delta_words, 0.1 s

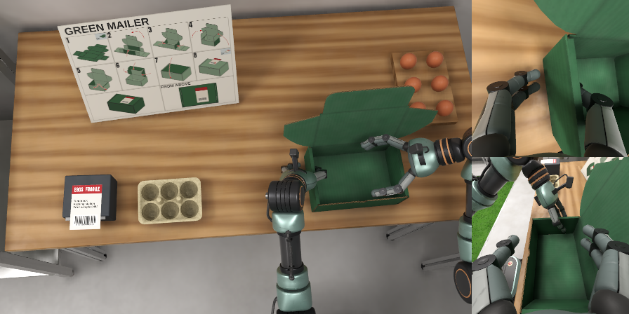R 326 1144 316, -85 52 -9, -10 0 99, 100, tips 0 -59 145, 12 58 147, -12 58 147. L 186 1276 348, 32 82 48, 94 -32 -9, 32, tips 0 25 145, 12 -24 146, -12 -24 146. Base. Camera 1322, 0 96 29, 100 0 0

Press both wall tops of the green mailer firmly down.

R left 1 tipaway 0 close 1t500501500i500500500m500501500 L left 1 tipaway 0 close 1t500500500i500500500m500501500 B500504500
